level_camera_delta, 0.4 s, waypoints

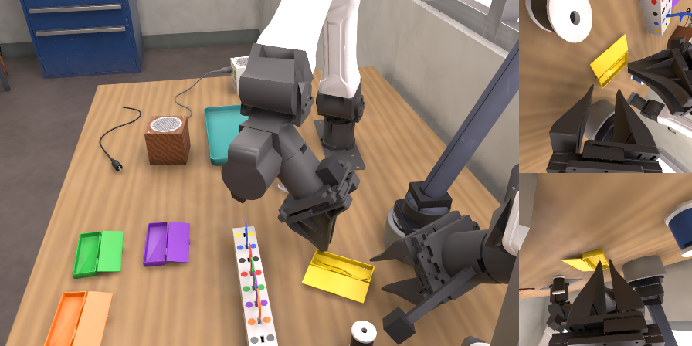R 85 458 475, 58 78 -22, 41 -4 91, 12. L 155 441 400, -38 68 63, -36 -73 58, 37. Camera 1285, -1 58 82, 100 1 0

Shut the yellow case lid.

R502504502497501500500 L497503500500499501500
